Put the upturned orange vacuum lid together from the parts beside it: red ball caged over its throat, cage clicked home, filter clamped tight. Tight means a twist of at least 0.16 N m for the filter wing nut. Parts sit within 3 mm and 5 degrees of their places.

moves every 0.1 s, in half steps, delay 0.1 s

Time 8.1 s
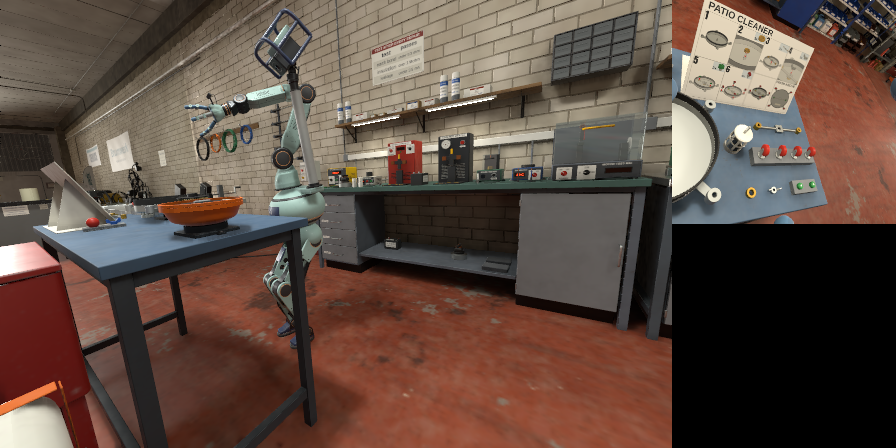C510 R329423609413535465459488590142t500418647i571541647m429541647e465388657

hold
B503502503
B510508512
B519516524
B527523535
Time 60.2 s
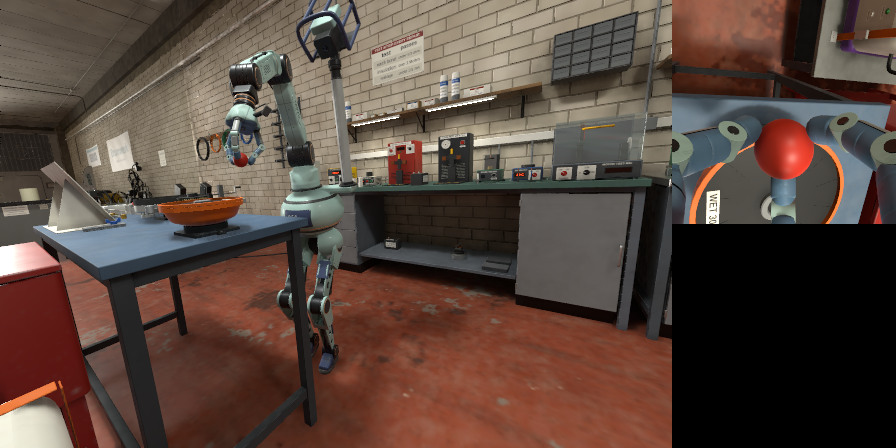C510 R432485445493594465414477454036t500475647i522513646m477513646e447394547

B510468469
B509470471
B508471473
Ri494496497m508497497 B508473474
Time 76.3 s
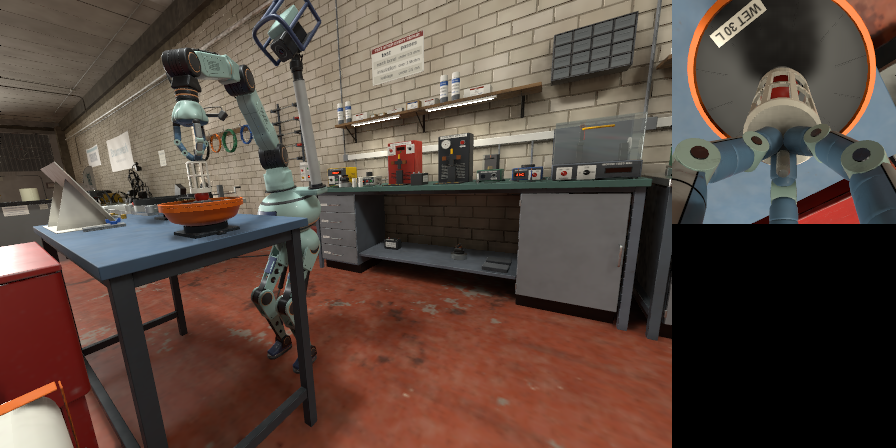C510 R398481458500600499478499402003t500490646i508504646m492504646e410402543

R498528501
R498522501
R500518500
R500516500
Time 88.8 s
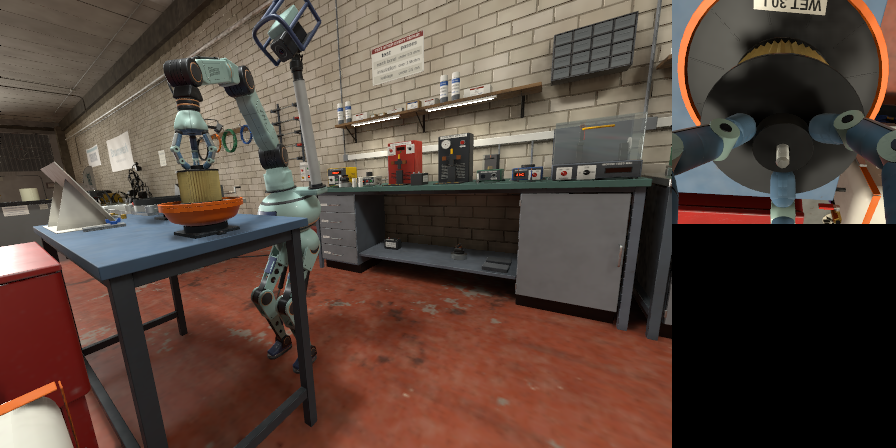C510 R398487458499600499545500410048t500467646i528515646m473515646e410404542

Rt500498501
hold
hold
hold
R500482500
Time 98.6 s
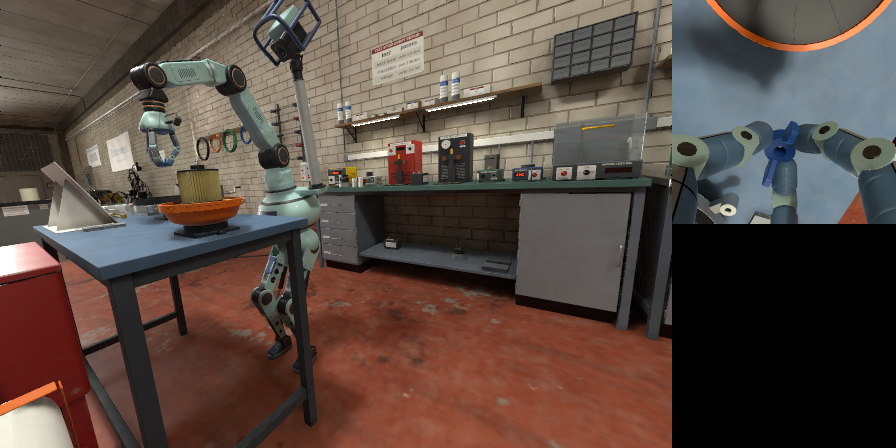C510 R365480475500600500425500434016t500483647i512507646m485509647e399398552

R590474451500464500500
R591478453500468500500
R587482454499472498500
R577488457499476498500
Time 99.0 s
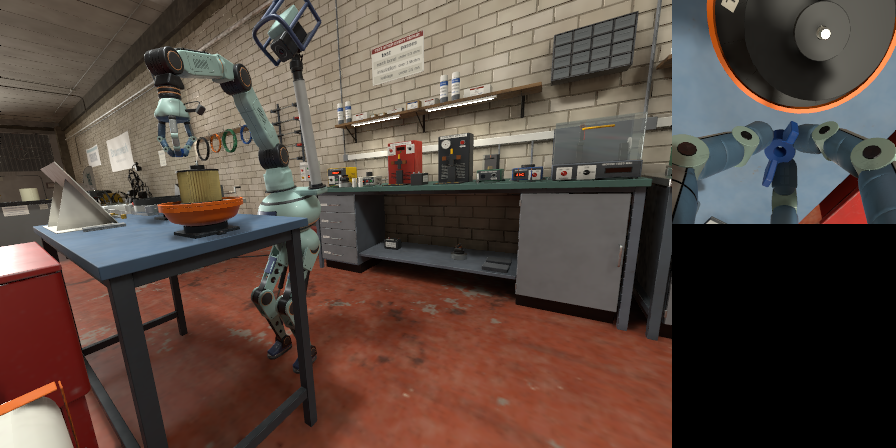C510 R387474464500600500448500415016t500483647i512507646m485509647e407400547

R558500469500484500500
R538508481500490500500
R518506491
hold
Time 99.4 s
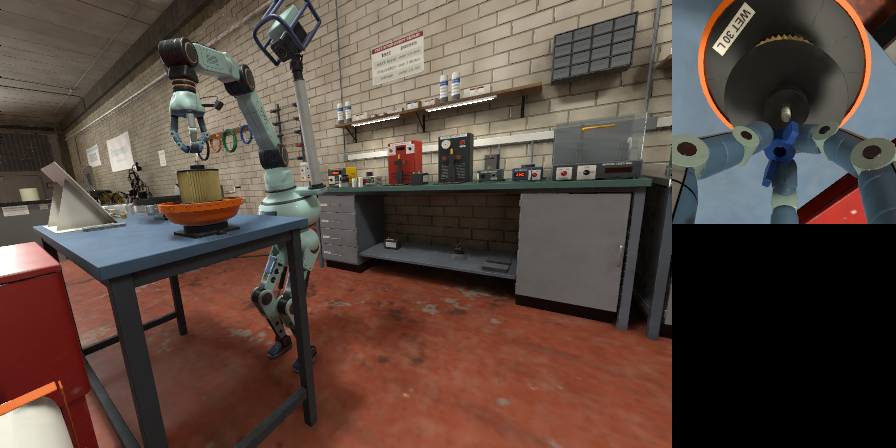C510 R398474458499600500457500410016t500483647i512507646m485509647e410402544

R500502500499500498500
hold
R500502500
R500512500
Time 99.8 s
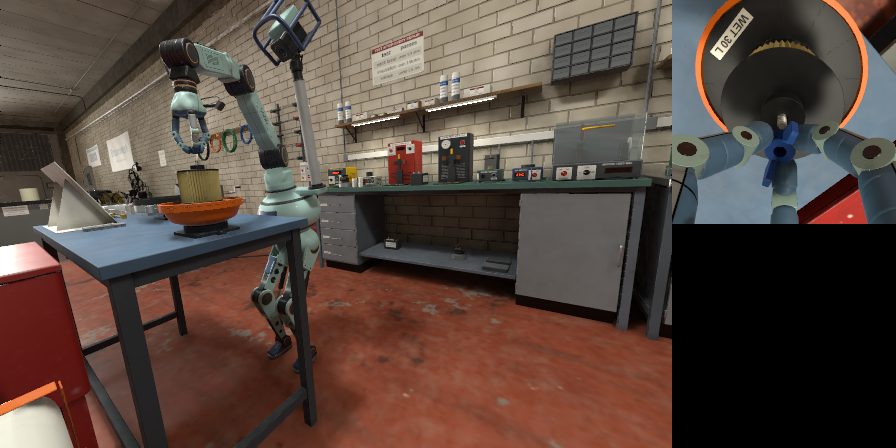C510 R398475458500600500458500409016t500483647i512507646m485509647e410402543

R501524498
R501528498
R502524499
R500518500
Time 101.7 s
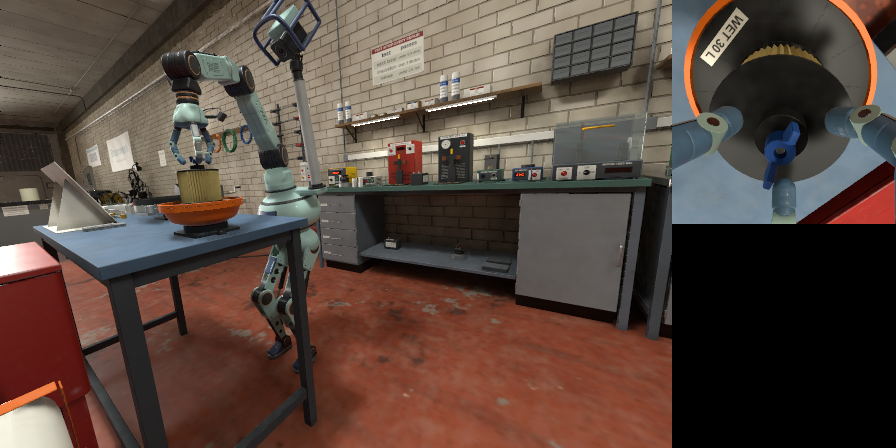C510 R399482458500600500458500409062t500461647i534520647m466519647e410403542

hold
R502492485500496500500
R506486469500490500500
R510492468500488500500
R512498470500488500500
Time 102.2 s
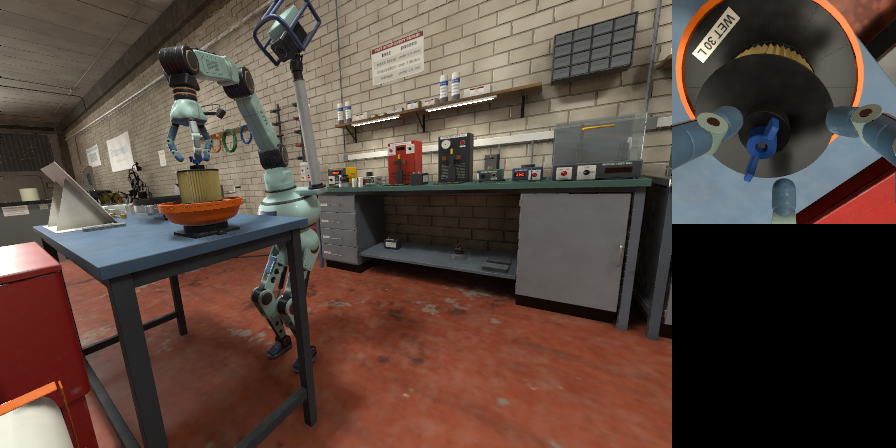C510 R400480454500600500462500407062t500461647i534520647m466519647e410405539

R510500468500486500500
R505500465500486500500
R492500465500488500500
R481502468498488501500t500502499
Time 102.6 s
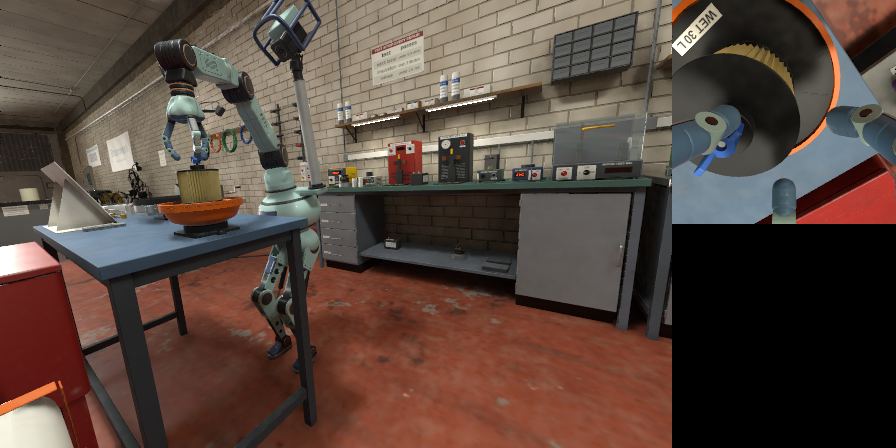C510 R401480447500600500472500404063t500459647i534520647m466519647e411412533

R471502477498488501500
R464500491500488500500t500503499
R464502506500488500500t500503499
R468500519500488500500t500503500
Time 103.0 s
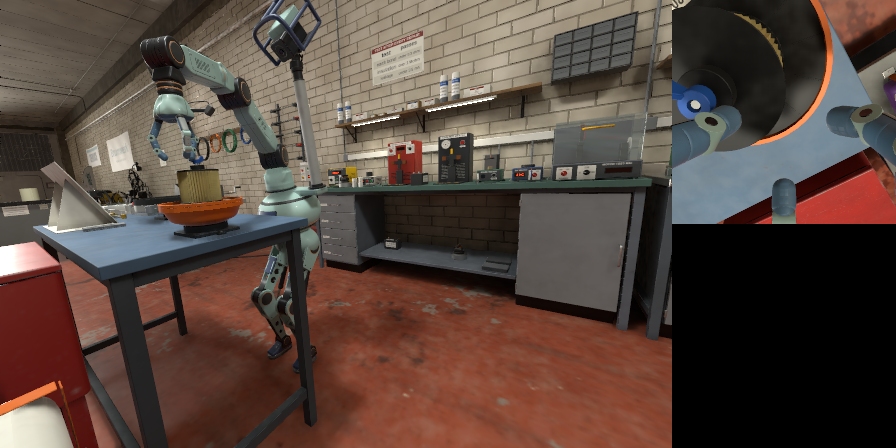C510 R394480443501600500481500402062t500462646i534520647m466519647e408418529

R478500533500488500500t500501500
R491500540500488500500
R507500540499488502500t500498501
R523500535501486502500t500497501
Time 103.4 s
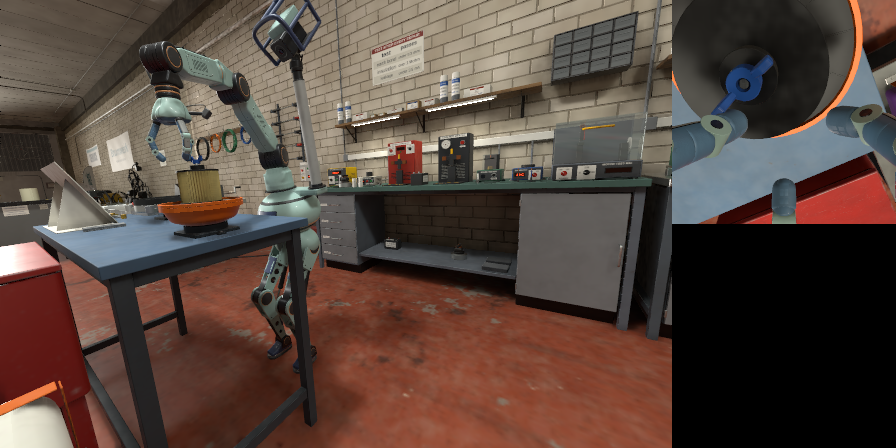C510 R391480450501600500489500401060t500465646i534520647m466519647e406412534

R535500527500486500500t500496501
R542500515500488500500t500496501
R546500499500488500500t500496500
R544500487502488499500t500496500
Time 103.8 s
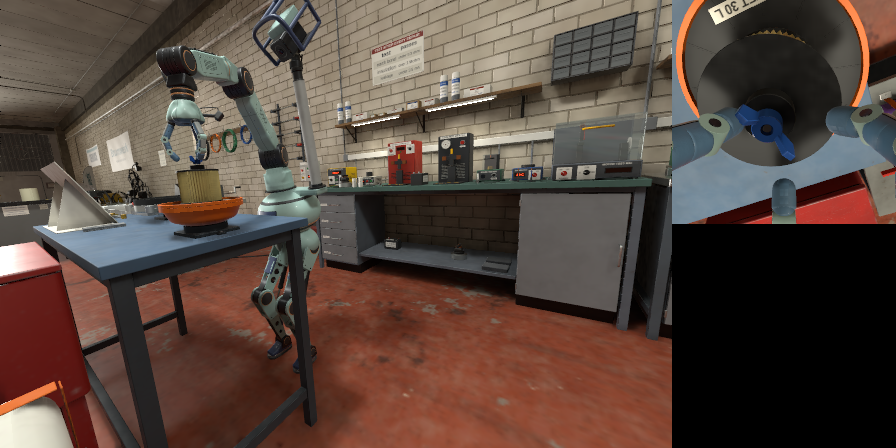C510 R400480454500600499501499400062t500461647i534520647m466519647e410405540

R536500473502488499500
R523500464500488500500
R510502462499488498500t500502500
R495502462499490498500t500503500
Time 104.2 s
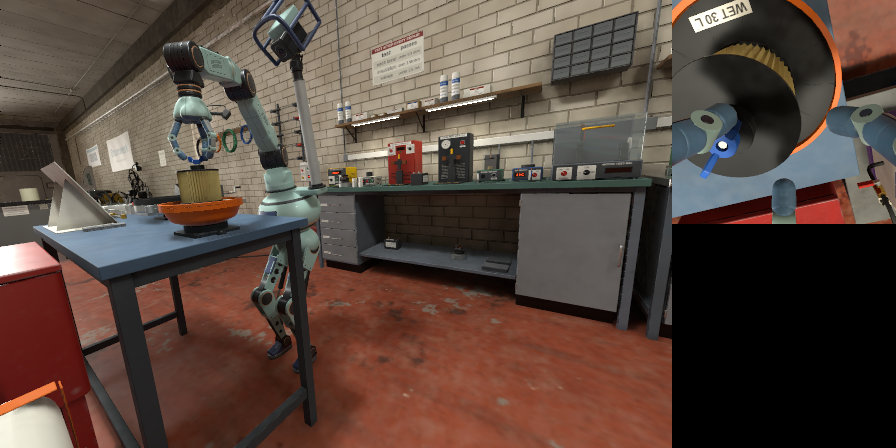C510 R405480449500600500509500400065t500457647i534520647m466519647e413409535

R481502468498490501500t500504500
R470502475498488501500t500505500
R464500490500486500500t500506499
R464500504500486500500t500505499
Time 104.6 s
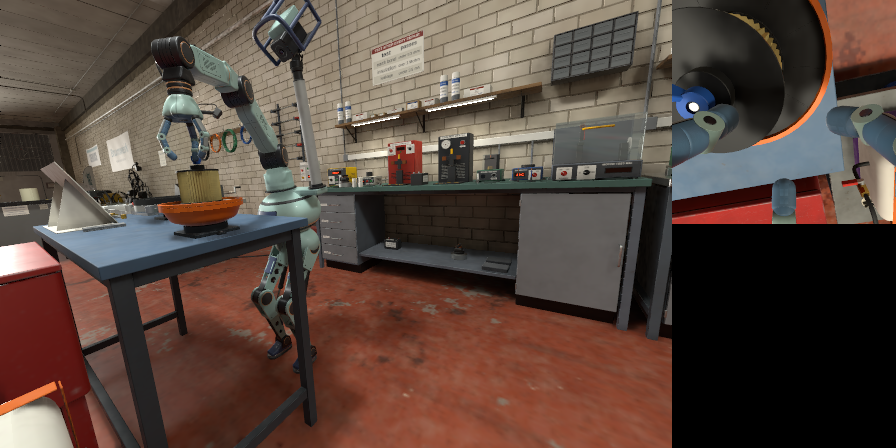C510 R401480443500600500518500402063t500460647i534520647m466519647e411417529

R468502519500488500500
R478500531500488500500
R491500540500488500500t500498501
R504500543498488501500t500497501
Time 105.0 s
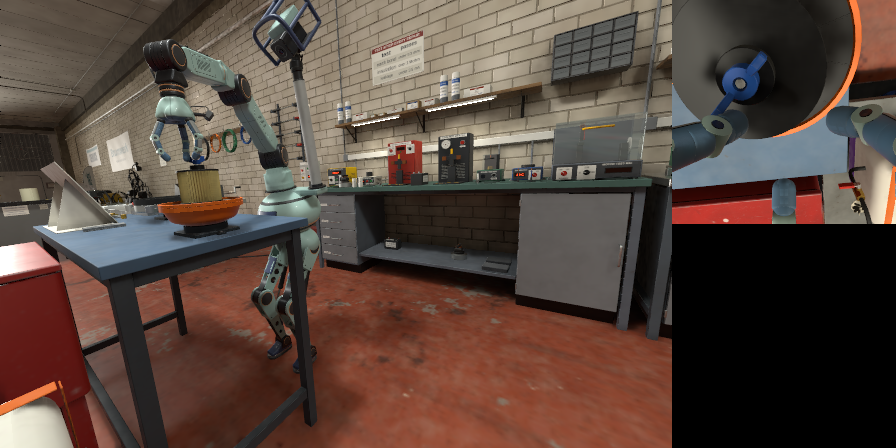C510 R395481447501600500527500404059t500465646i534520647m466519647e408414532

R519500538500488500500t500496501
R532500531500488500500t500495501
R540500518500488500500
R545500506500488500500t500496500
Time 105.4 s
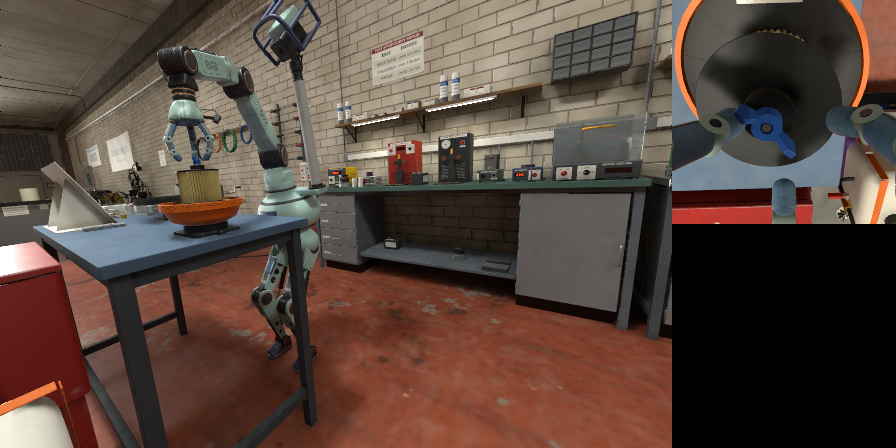C510 R399481455500600499536499407061t500462647i534520647m466519647e410406539

R545500491500488500500
R538500479502488499500
R526500468502488499500
R510500462500488500500t500503500
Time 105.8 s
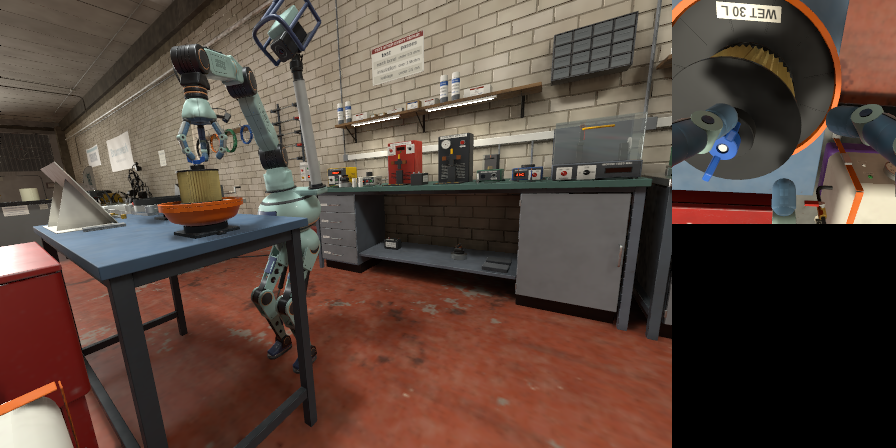C510 R409481451500600500546500411065t500457647i534520647m466519647e414407537

R495500462498488501500t500504500
R484502467500488500500t500505499
R473502479500488500500t500505499
R464502490498488501500t500504499
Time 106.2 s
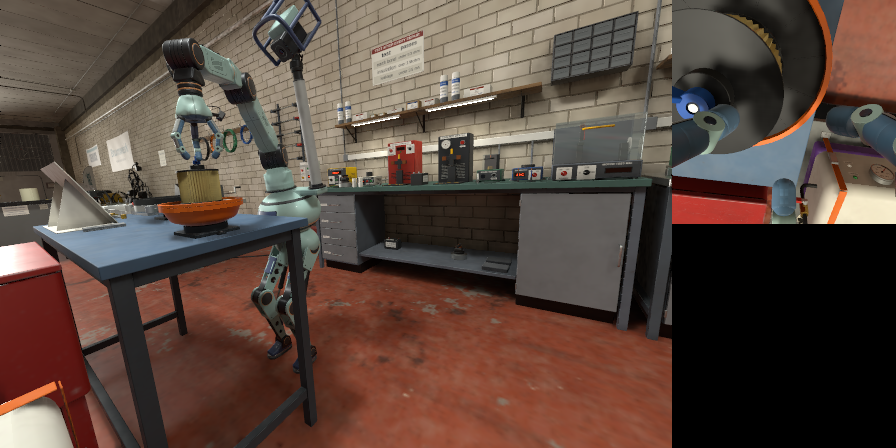C510 R407481445500600501553500415063t500460647i534520647m466519647e414413531

R462500505498488501500t500502500
R466500518500488500500
R475500530500486500500
R486502539500488500500t500497501
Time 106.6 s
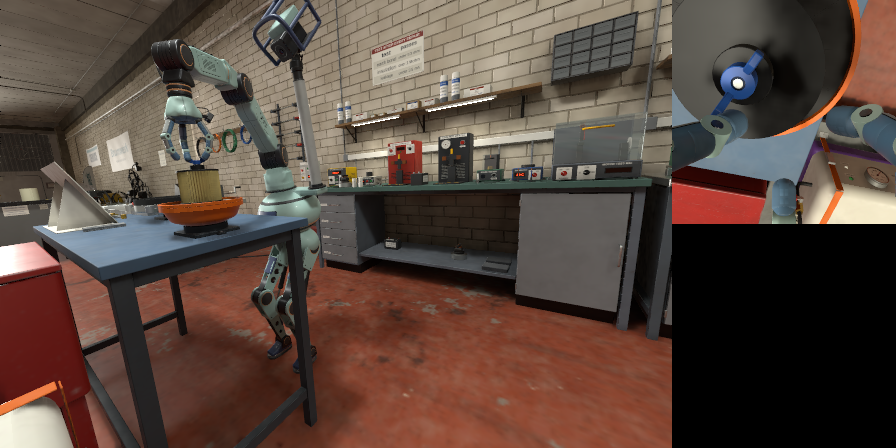C510 R399481446500600500560500420060t500465646i534520647m466519647e410414532

R502500545500488500500t500496501
R516500541500488500500t500495501
R528500534500488500500
R538500523500488500500t500496501
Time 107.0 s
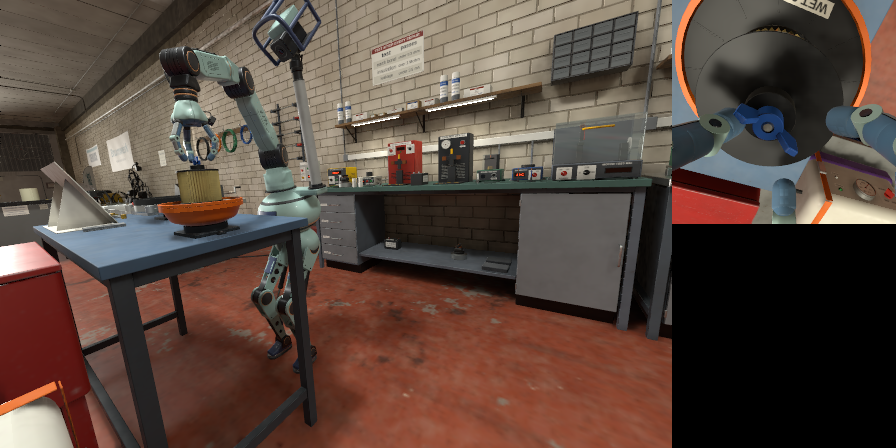C510 R400481455500600500568499427061t500462647i534520647m466519647e410405540

R544500508502488499500
R545498496502488499500t500499500
R538500481500488500500t500501499
R527500470500488500500t500503499
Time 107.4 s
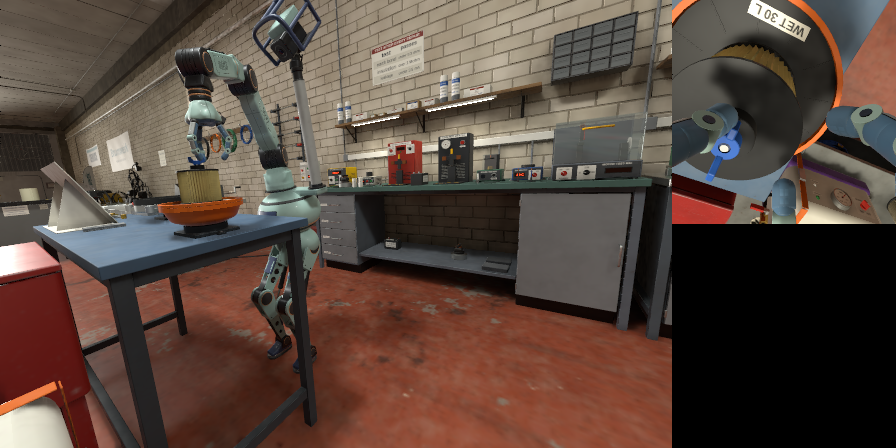C510 R409481457500600500575500433065t500457647i534520647m466519647e414403542

R513502465500488500500t500504499
R498502463500488500500t500505499
R484502467500488500500t500506499
R472502475500488500500
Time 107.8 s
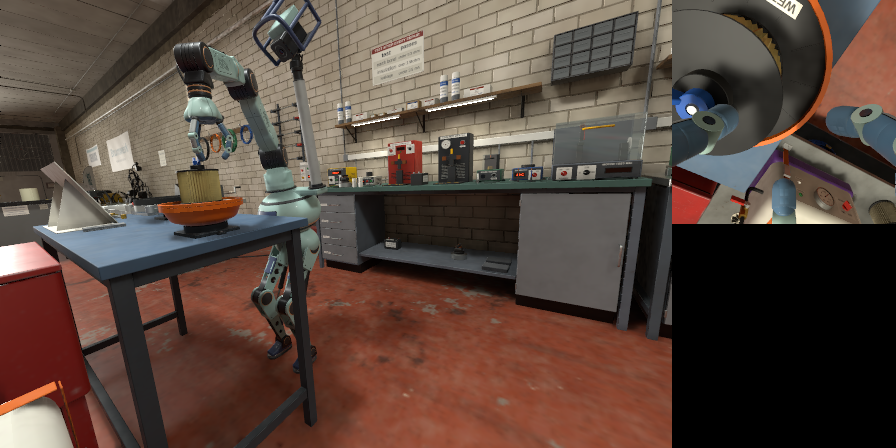C510 R411481448500600501581500441062t500461646i534520647m466519647e415410534

R463500488498488501500t500503500
R461500503498486501500
R466500518500486500500t500499501
R471500531500488500500t500497501
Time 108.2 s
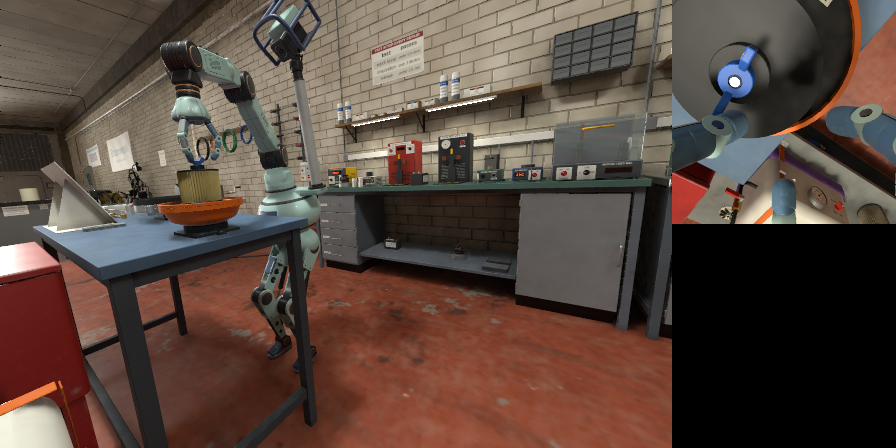C510 R404481448500600500586500449059t500466646i534520647m466519647e413411533

R482500540500488500500t500496501
R496500545500488500500t500495501
R512500542500488500500t500495501
R525500537500488500500t500495500
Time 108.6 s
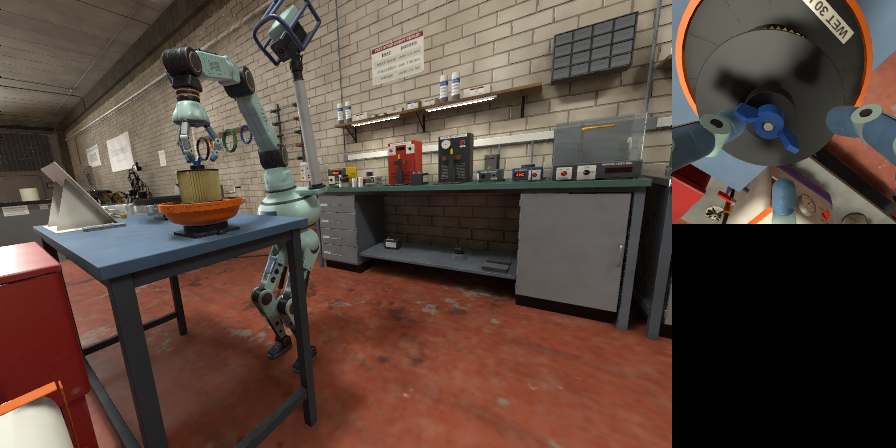C510 R401481456500600500590500457061t500463647i534520647m466519647e411405540

R536500525500488500500
R541500511502490499500
R537500498502488499500
R528500490500488500500t500503500
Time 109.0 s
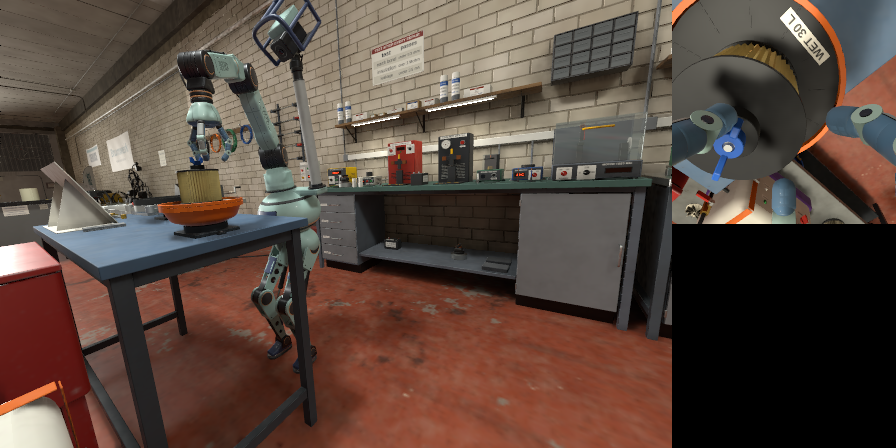C510 R409481461500600500594500465065t500457647i534520647m466519647e413400545

R514496492
R502490499t500501500i495497500m505497500
R497480503i490494500m511494500
R490474503i490494500
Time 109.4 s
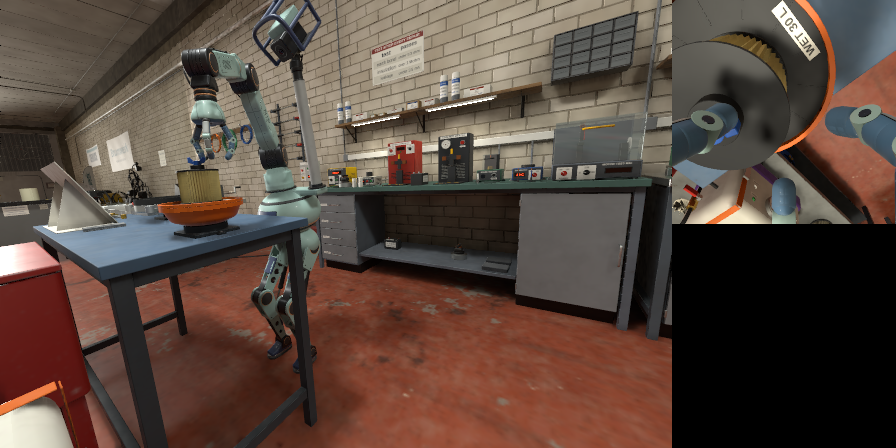C510 R411480460500600500595500469062t500457647i532519647m468518647e415400544

R463484500t500504499i498499499m502499499
R433494498t500507499i500500499m500500499
R429500497t500505500i497498500m502499500
R441502498t500511500i497498500
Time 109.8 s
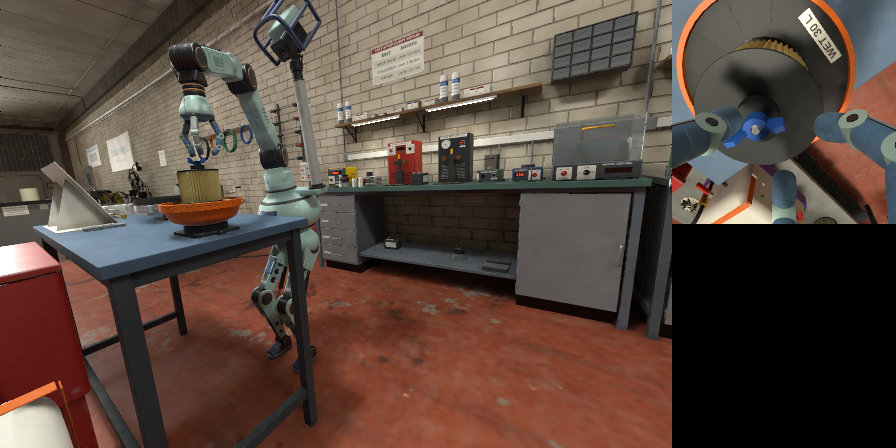C510 R401477460500600500595500469050t500462646i527516646m474515646e412401545

R468500499t500511501i497498501
Rt500502499i498499499m503498499
R500500500t500500499i496497499m504498499
R500500500t500502499i498499499m502499499
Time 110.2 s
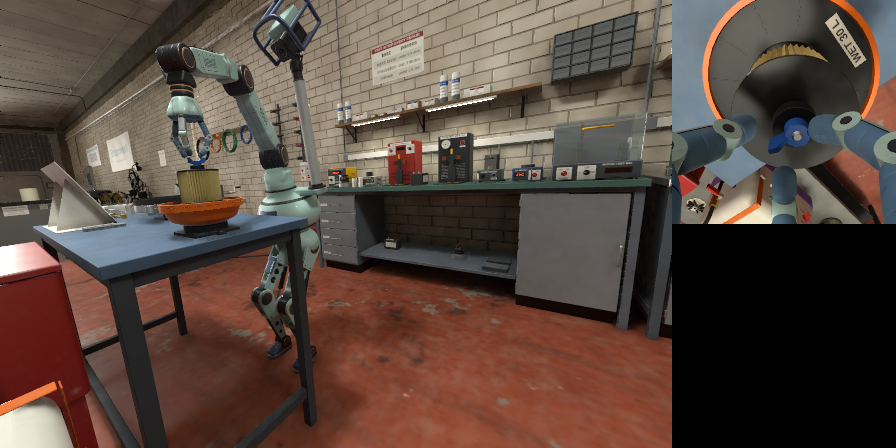C510 R395477459501600500595499469039t500470646i523513646m478513646e409402544

Rt500505500i498499500m502499500
Rm501499500
R500502500t500504499i498499499m502498499
R500510500t500501500i499499500m500499500
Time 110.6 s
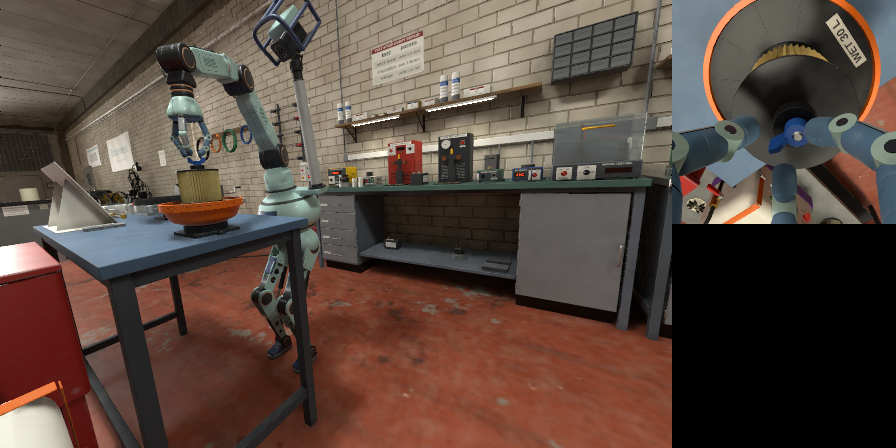C510 R395477459500600500595500469033t500474646i521512646m480512646e409402544

R501520502t500500501i502501501m497502501
R501522502m497502501
R500520500501502502500
R500512500501514502500
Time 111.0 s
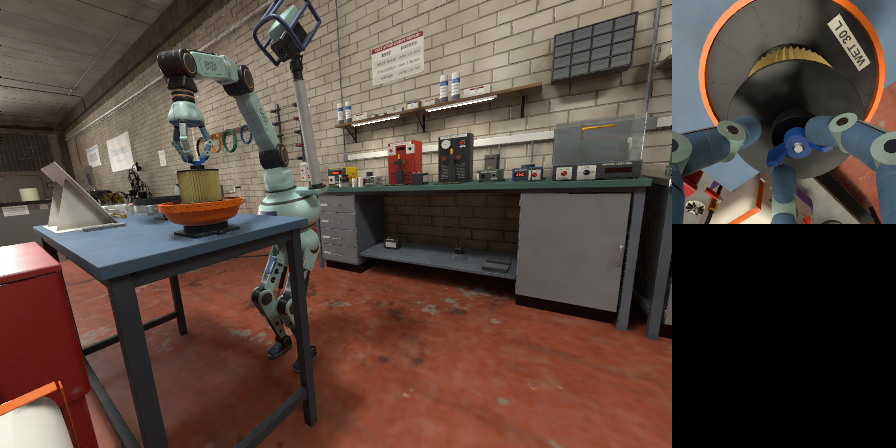C510 R395481459500600500595500469035t500474647i522513646m478512646e409402544

R502504501500528500500
R503500503499534498500
R501500504500536500500
R501500504500536500500
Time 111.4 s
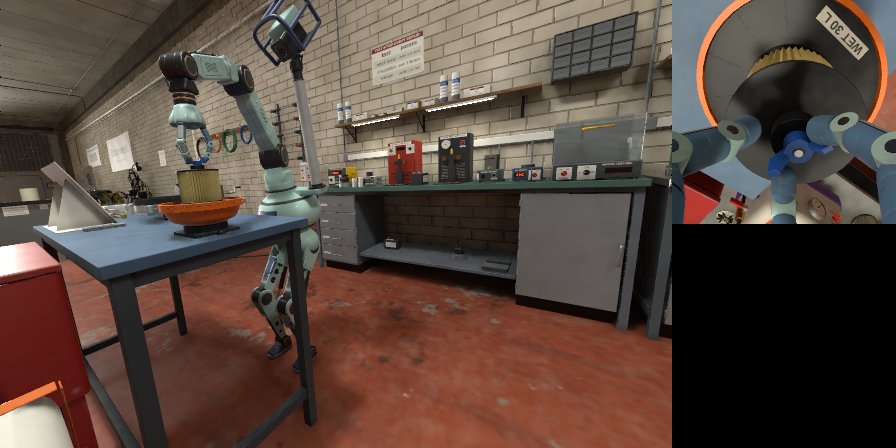C510 R396482460500600500587500450035t500474647i522513646m478513646e409402544

R503500503500536500500
R503500503500536500500
R503500503500536500500
R503500503500536500500
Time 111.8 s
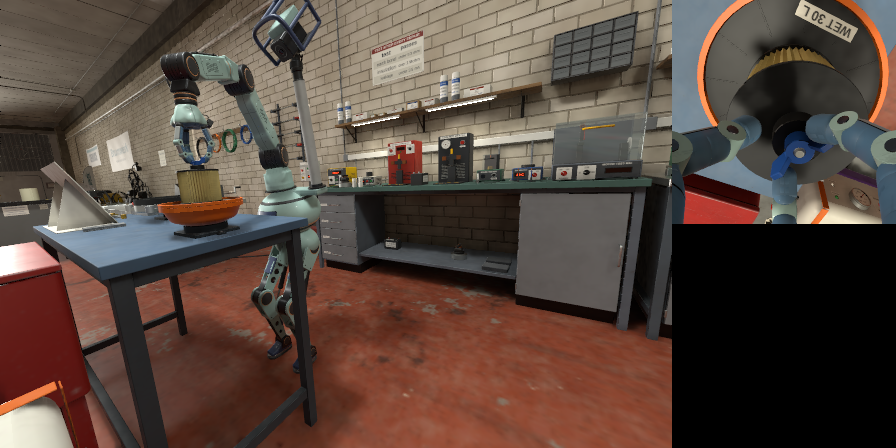C510 R396482461500600500569500428036t500474647i523512646m477514646e409401544

R503500503500534500500
R504500501499534498500i500502500
R504500501499534498500
R502500501500522500500i499502500m500498500
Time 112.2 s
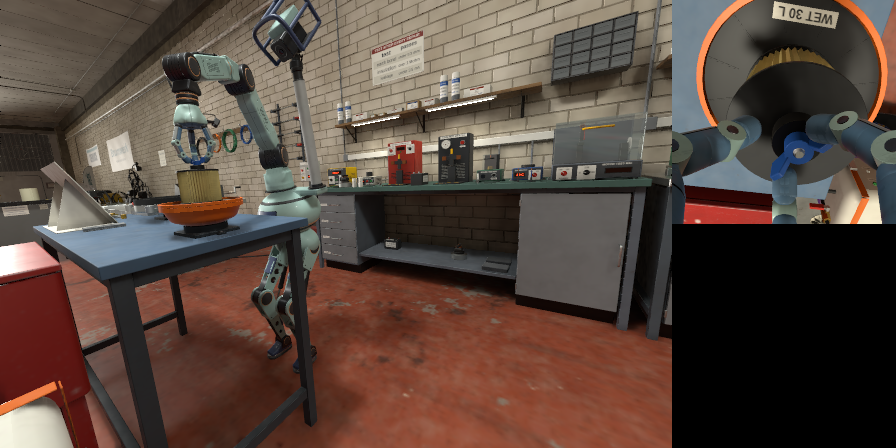C510 R397482461500600500545500411036t500474647i523512646m477514647e409401545

Rm501498500
Ri499503501
Rm501497500
R500500500502502499500m502497500
R500500500502514499500i499504500
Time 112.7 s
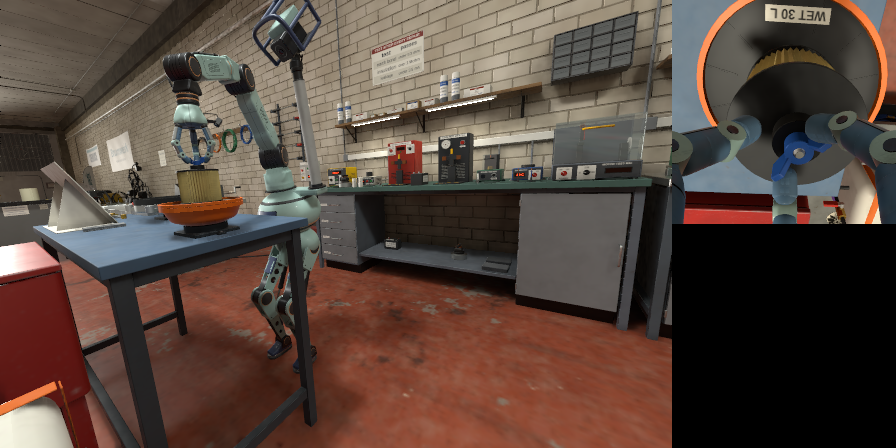C510 R397482461500600500543500410037t500474647i523512647m477514647e410401545

R502500499500528500500m502496499
R504500501500534500500
R504500501500534500500i499505500
R502500501499534498500m502495498
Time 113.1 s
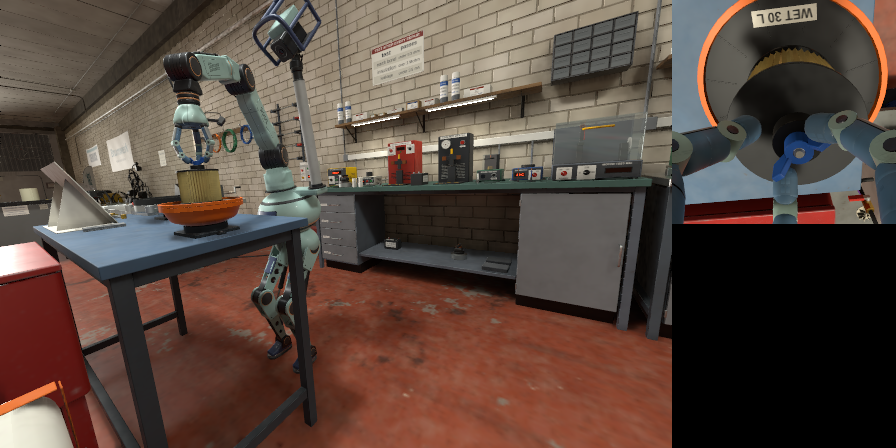C510 R398482462500600500524500403037t500474647i523511647m477515647e410401545

R502500501499534498500
R504500499500534500500i498507500m503493498
R504500499500534500500m503492498
R504500499500536500500i498509500m503491498
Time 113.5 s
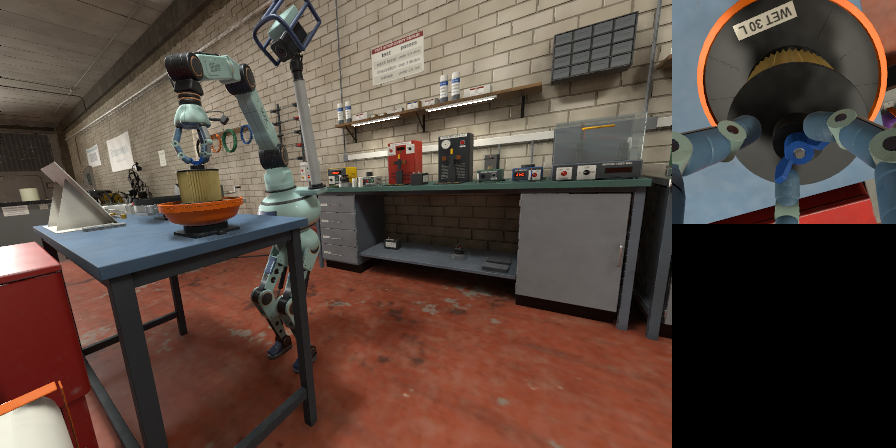C510 R399482462500600500499500400037t500474647i523510646m476517647e410400545

R504500499500534500500i498510500m504490498
R502500499500520500500
Ri498511501m504488498
Ri498512501m504487497
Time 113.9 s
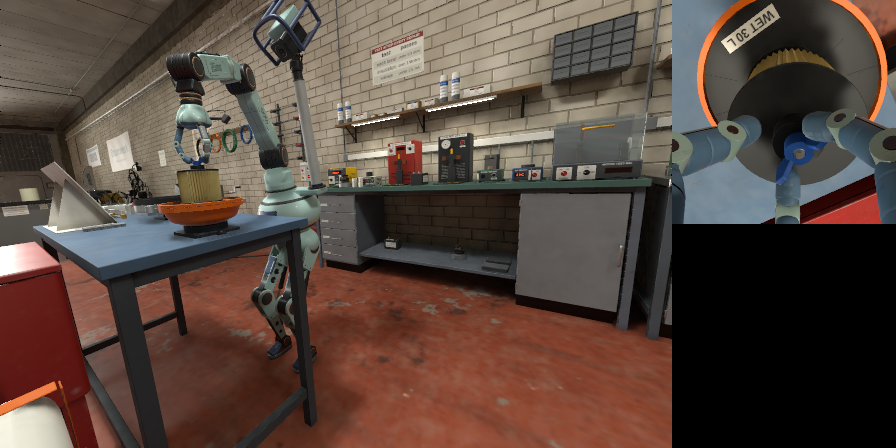C510 R399482462499600500481500402037t500474647i523509646m476517647e410400545

Ri497513501m505486497
R498500501499500498500m505486496
R498500501499488498500i497514500m505485496
R496500501500474500500i496514500
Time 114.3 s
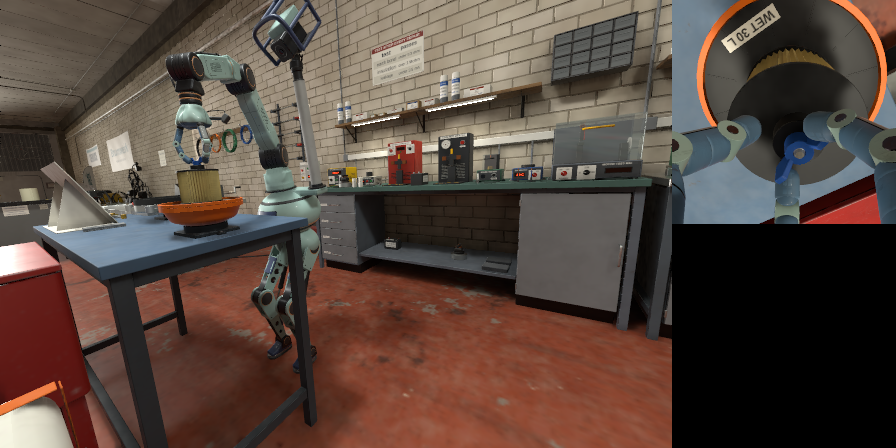C510 R399482462500600500483500401037t500474647i523510647m476516647e410400545

R496500499500466500500i497514500m506485496
R496500499500464500500i497513500
R496500499500466500500
R496496501500468500500i498508500m505490496
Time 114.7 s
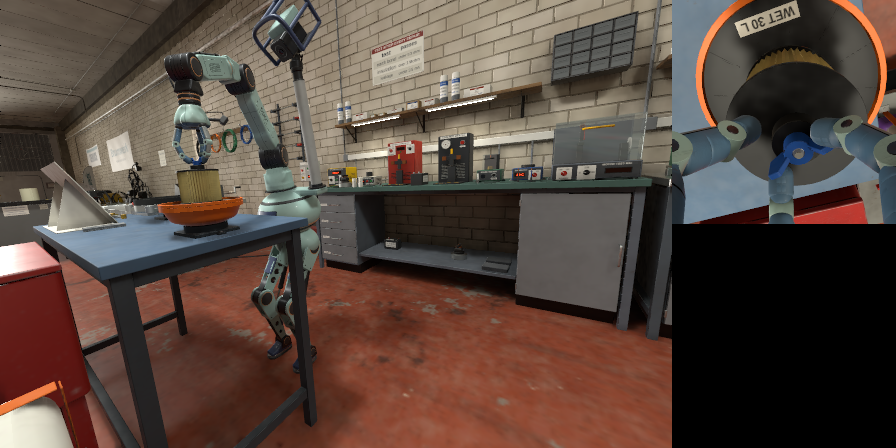C510 R398482461500600500513500401036t500474647i522517647m478509646e410401545

R496482501500480500500m505492497
R499462502t500494500i503509499m499496497
R503438510494500502500t500483500i514515498m487504498
R506426521488500503500i517512498m485511500
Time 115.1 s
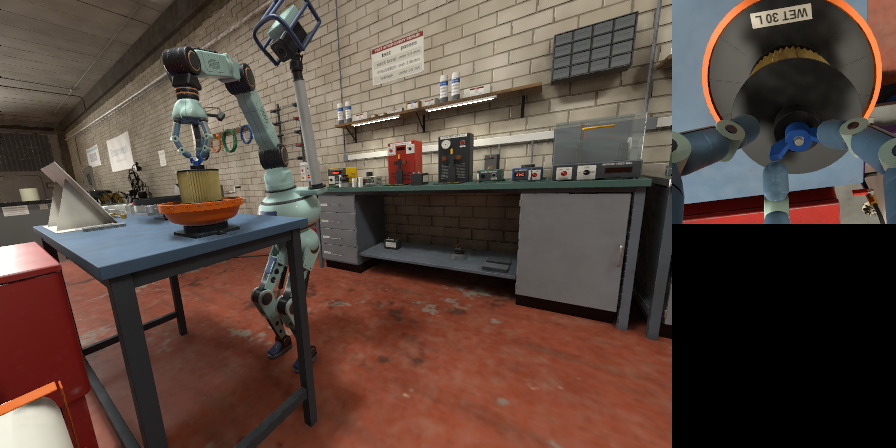C510 R398476462500600499523499403040t500471647i523523647m478505644e410400546

R510428541478502504500i513500500m486515503
R512436557471502506500i505493500m493512502
R511444561471500506500i501491501
R512450555473500506500
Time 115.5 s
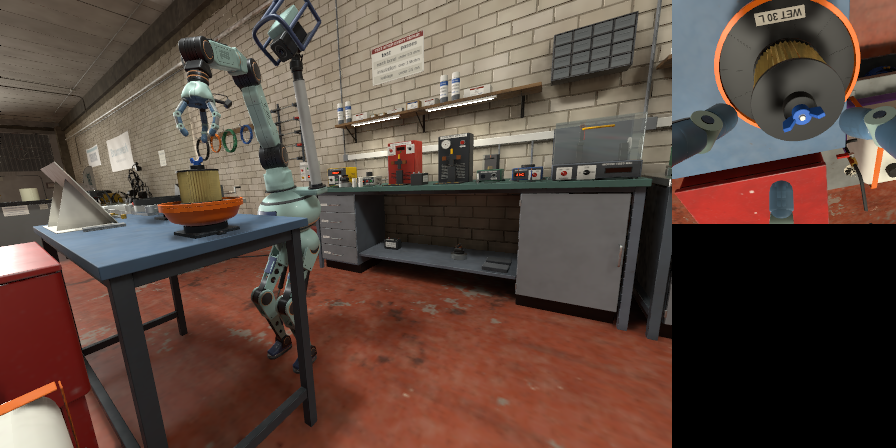C510 R399461471496598481523483404070t500457647i538526646m464520646e412389564

R510464541480500504500
R506476527486500502500
R501490512
hold
